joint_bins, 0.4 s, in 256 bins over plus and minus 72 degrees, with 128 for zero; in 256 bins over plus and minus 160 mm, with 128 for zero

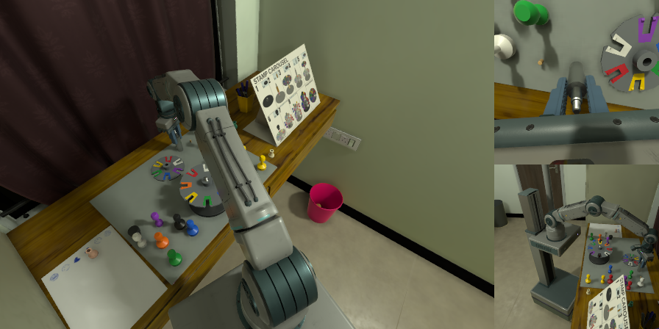R joints 5 57 10 60 -9 64 -34, 728 -5 70, 0 0 -100, -62 78 0, 24. Torso joints 558. Base. Camera -10 109 697, 56 -34 -75, -52 -85 0

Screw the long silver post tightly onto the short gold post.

131 119 133 134 125 132 108 42 128 128 128 128
